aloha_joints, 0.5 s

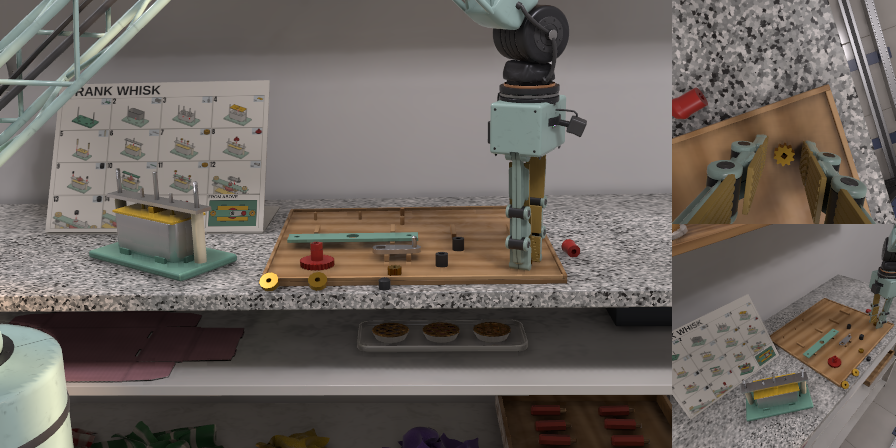R joints 100 45 85 0 50 57, -126 -864 33, 0 0 -100, -40 92 0, 37. Torso joints 49. Base. Camera -1131 209 492, 79 -55 -27, -58 -81 -3
[1.749, 0.788, 1.491, -0.003, 0.864, 0.988, 0.21, 0.049, 0.000, 0.000, 0.000]

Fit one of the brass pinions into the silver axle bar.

[1.750, 0.787, 1.493, 0.000, 0.862, 0.982, 0.00, 0.049, 0.000, 0.000, 0.000]
